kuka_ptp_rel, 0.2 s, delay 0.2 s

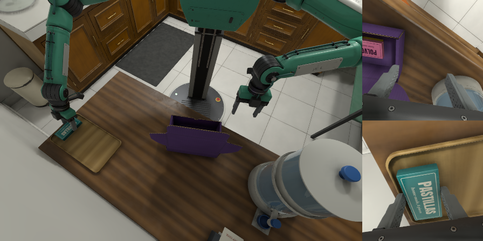R joints 69 66 -101 68 82 -43 33, 619 -643 29, 29 -13 -95, 40 92 0, 59. L joints 90 46 -102 121 71 -76 78, 519 174 202, 20 -1 -98, 1 100 0, 78. Torso joints 765. Base. Camera 910 -56 806, -46 -4 -89, -14 99 3

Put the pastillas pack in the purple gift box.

R: PTP_REL {A1 1.42, A2 1.41, A3 0.50, A4 2.17, A5 -0.80, A6 -1.84, A7 0.59}
R: GRIP(46.4)
L: PTP_REL {A1 0.00, A2 0.05, A3 -0.01, A4 0.09, A5 -0.04, A6 0.00, A7 0.05}
